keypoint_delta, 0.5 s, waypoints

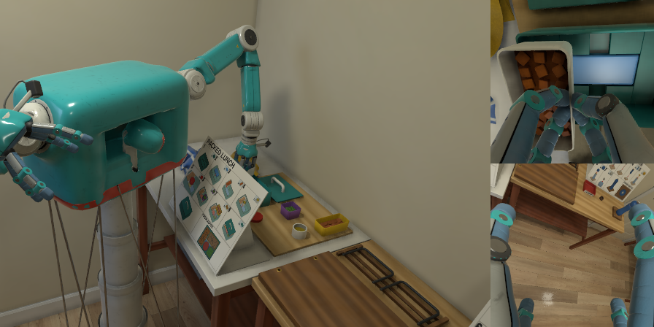R -277 349 609, 77 63 10, 10 5 -99, 126, tips 0 -73 123, 72 0 123, 0 72 123, -72 0 123. L 60 761 1429, -6 99 9, 94 9 -33, 1, tips 0 5 122, 10 0 122, 0 -10 122, -8 0 121. Base. Camera 879, 4 46 89, 100 -9 0

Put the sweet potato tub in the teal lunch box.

R500500500r500500500 L502546496494500508502500505t500483488i486500492m500513492r512500493
